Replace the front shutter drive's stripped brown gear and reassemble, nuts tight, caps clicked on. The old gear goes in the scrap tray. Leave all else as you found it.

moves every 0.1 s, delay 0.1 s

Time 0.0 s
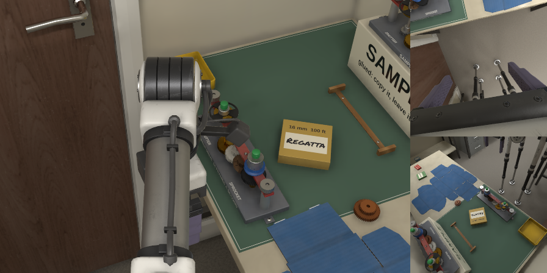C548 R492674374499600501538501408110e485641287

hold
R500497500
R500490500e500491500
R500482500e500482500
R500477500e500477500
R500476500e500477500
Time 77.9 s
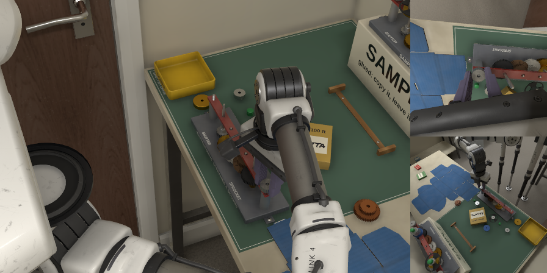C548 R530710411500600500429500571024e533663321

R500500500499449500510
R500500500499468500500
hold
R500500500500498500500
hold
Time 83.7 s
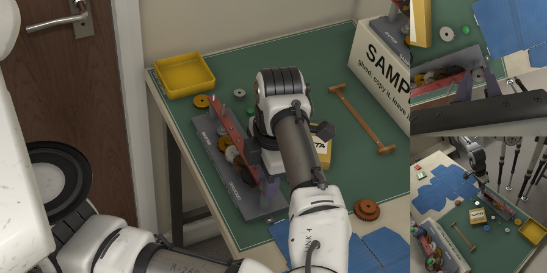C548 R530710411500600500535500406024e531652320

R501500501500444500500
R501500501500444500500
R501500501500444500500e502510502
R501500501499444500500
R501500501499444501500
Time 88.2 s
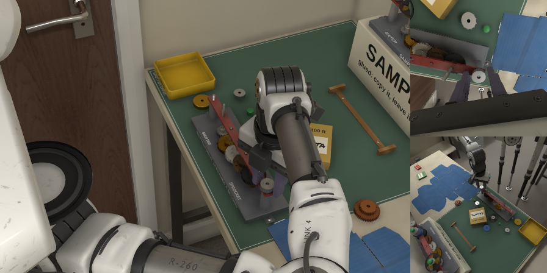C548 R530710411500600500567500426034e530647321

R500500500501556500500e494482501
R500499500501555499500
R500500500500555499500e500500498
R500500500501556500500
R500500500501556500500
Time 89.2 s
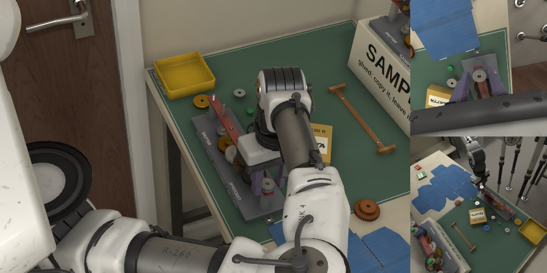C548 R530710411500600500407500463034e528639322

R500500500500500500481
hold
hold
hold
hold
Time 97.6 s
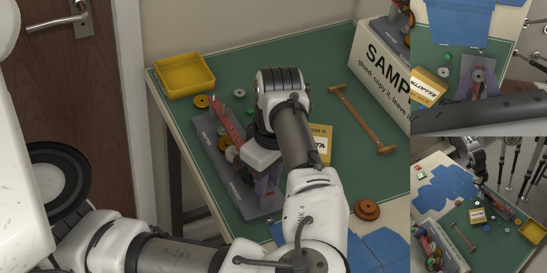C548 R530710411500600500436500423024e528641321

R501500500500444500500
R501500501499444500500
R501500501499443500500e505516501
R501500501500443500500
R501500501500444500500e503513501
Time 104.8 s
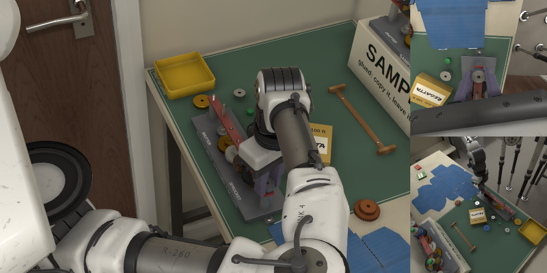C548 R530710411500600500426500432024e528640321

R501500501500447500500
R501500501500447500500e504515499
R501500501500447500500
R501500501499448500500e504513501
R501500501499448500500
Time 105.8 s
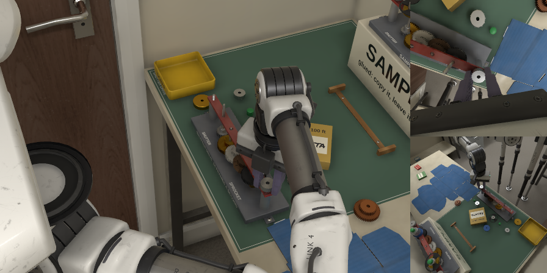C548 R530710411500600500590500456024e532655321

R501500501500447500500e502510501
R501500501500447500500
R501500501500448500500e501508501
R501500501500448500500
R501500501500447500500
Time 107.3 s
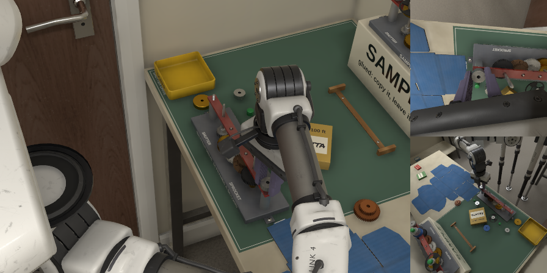C548 R530710411500600499436500577024e533664322

hold
hold
R501493501
R503487502501501500500
R512486506501508500500
R522490510500515500500
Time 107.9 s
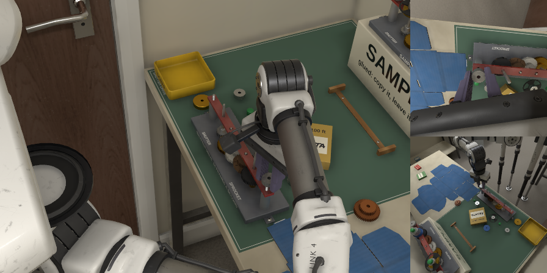C548 R531706412500600500437500577024e533662322

R532496516500519500500e506492515
R539504519500519499500e507494519
R543510521500519499500e508499522
R543514521500519499500e508503523
R543517520500519499500
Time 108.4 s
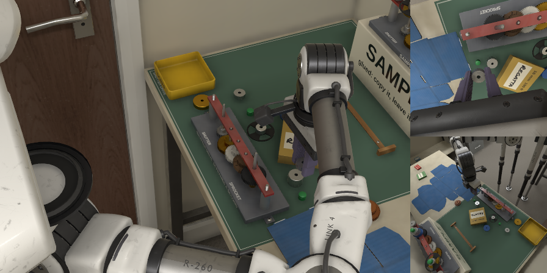C548 R548706420499600500465500594024e537660331

R541519520500519499500
R538521518500520499500
R534522516500520499500e505508523
R527522513501519499500e504507520
R521521511501519499500
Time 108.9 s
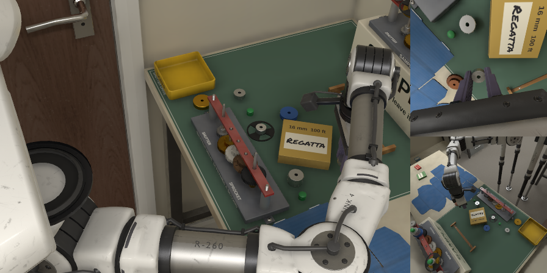C548 R570716430499600500501500600024e541664345

R514521507500519499500
R508519504500518499500
R503515501500511500500
R500510500
R500505500
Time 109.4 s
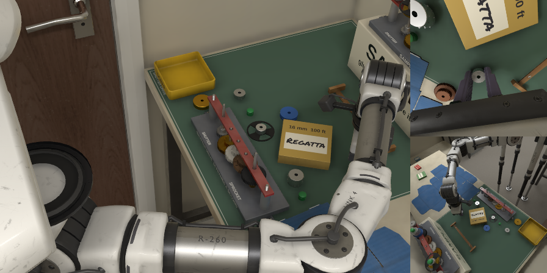C548 R577726433500600500531500595024e541669350

hold
hold
R500501500500500500513
hold
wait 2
R500501500
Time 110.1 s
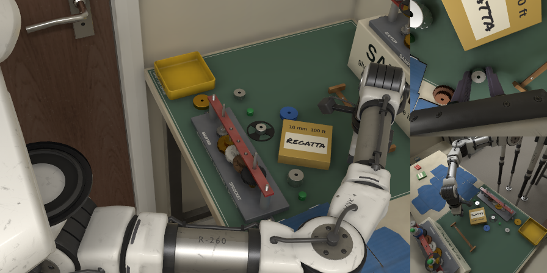C548 R577728433500600500532500595036e541670350

hold
R500496500
R500488500
R496476501500504500497
R488466502500510500500e499480497
R475464503500515500500e499478496
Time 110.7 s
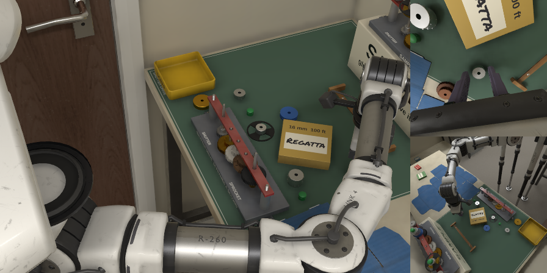C548 R576722434500600500534500594037e541668350

R463469504500517500500e498482493
R454477505500516500500e498486494
R450483505500516500500e498488495
R448487506500517500500
R447492506500517501500
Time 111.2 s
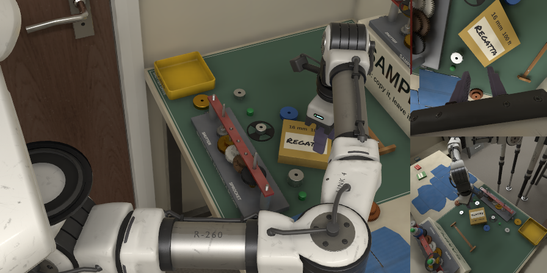C548 R556707436501600500560500580034e540658347

R447496506500516501500e500495504
R449499506500516500500e500493507
R454503505500516500500e500493508
R461508504500516501500
R471512503500517501500
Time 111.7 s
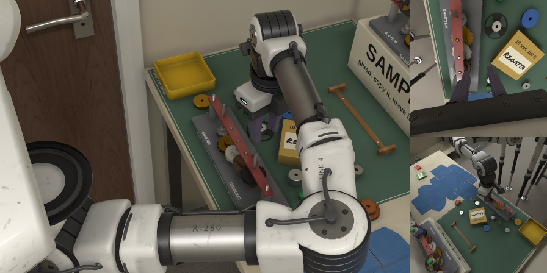C548 R528705439501600500582499557034e540655350

R481516503501517501500
R490516502501513500500
R496514500500506500500
R499509500
hold
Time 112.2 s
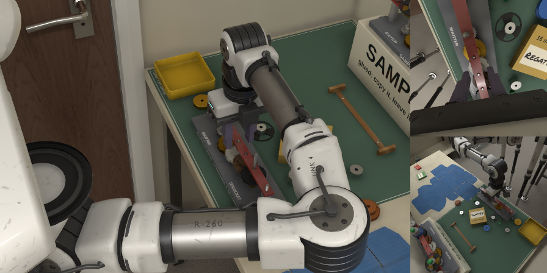C548 R519713440500600500593500536034e541657352

hold
R500500500500500500466
hold
hold
hold
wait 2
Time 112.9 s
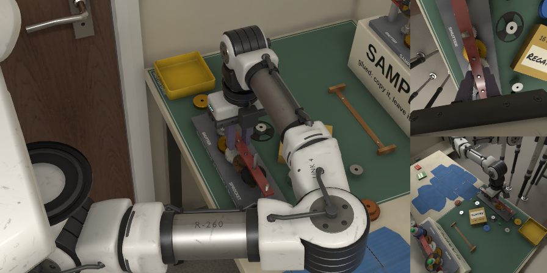C548 R518714440500600500593500536018e541658352

hold
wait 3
R500493500
R500484500e499490499
R500474500e498485499
R500465500e497482500
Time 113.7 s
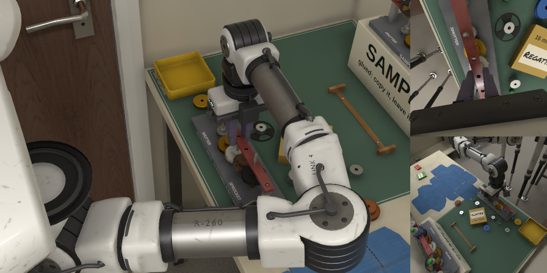C548 R519709440500600500593500536017e541656352

R503456501e496479502
R508454504e495477505
R523469511e497486510
R539487518e500497513
R547503521e502506516
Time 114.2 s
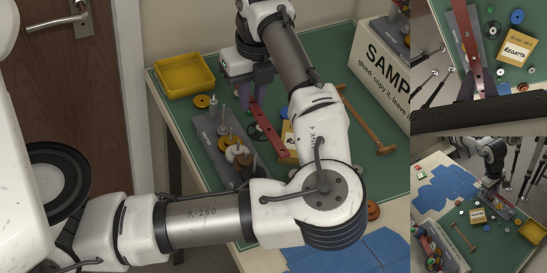C548 R526690443500600500593500536017e539646354

R548512521e503510518
R547517521e503512521
R547520521e502511522
R546522521e501513524
R545524520e500513525
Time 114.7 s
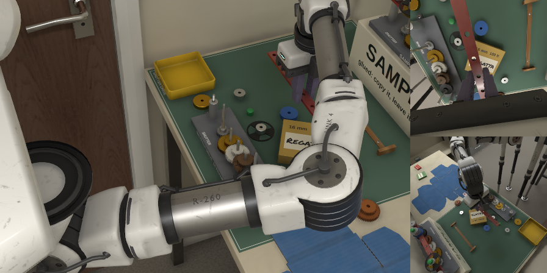C548 R551697455499600500593501536017e540651364

R545525520e499514528
R544526520e497513530
R541528519
R538528517500500499500
R532527514
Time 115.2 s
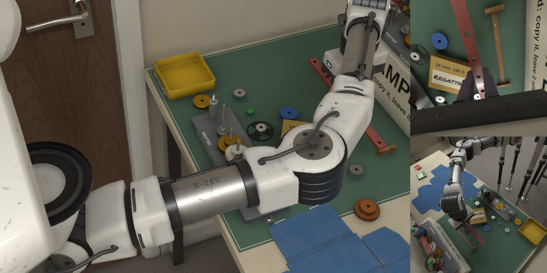C548 R575711465499600500593501536017e539658380

R526526512
R518524509
R511522505
R505517503
R502512501
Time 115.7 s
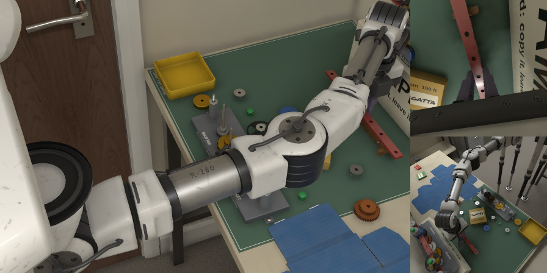C548 R585723470500600500593500536017e535666394

R500506500
R500502500
hold
hold
R500501500500500500512
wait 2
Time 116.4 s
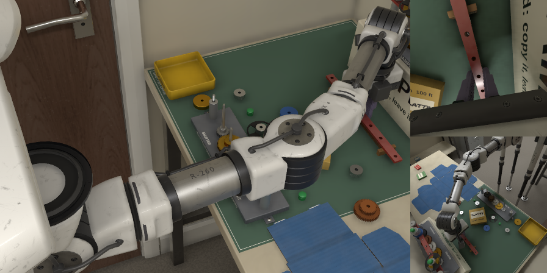C548 R586726470500600500593500536017e535668394

hold
hold
hold
R500495500
R500488500
R494479496500500500530e504486492
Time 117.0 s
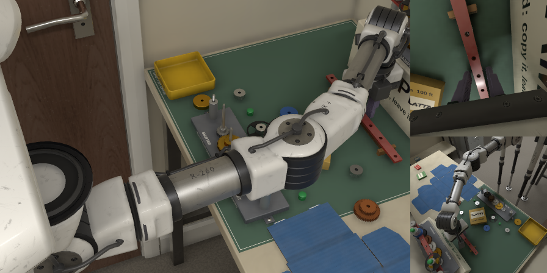C548 R586725470500600500593500536029e535668394

R485472489e508481474
R476470480
R469473475
R465476472
R463479471e506488458
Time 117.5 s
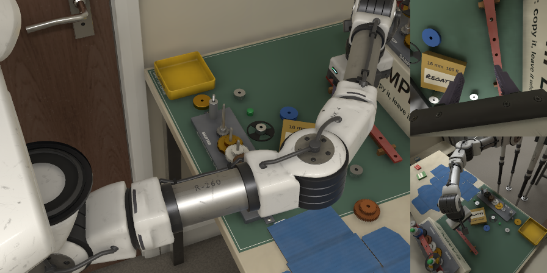C548 R574710461501600500593499536059e539659380

R462480470e503486461
R462482470e501489463
R461484470e499491464
R461485469e497490464
R460487469e496491466
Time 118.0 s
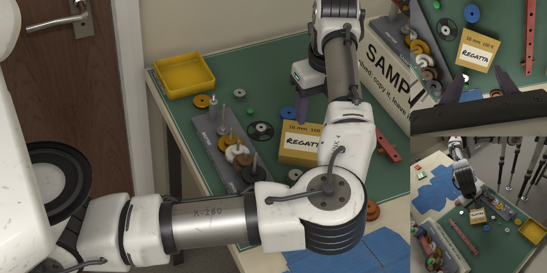C548 R555701447501600500593499536059e541653358

R460488469
R459492468
R459497468e494499469
R464507472e494501473
R473520479
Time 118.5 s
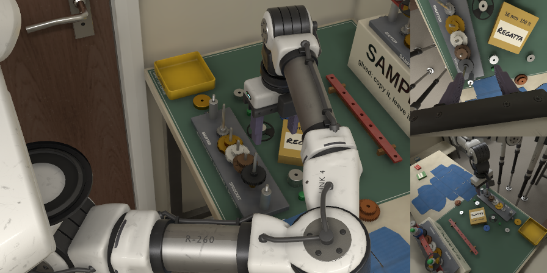C548 R531696428501600500593499536059e538650340

R483529487
R493533495
R498530499
R499525500e501510500
R500519500
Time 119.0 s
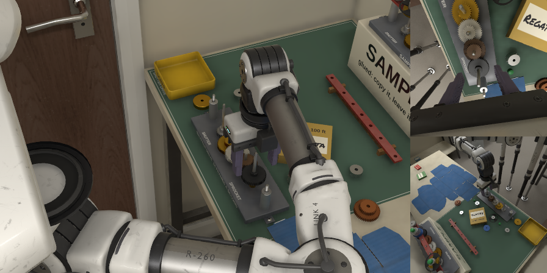C548 R525712423500600500593500536059e537658334

R501514500
R500508501
R500504500
R500501500
hold
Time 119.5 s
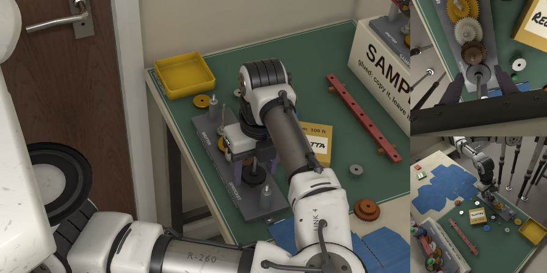C548 R525717423500600500593500536059e538660334

R500499500500500500473
hold
hold
hold
hold
hold
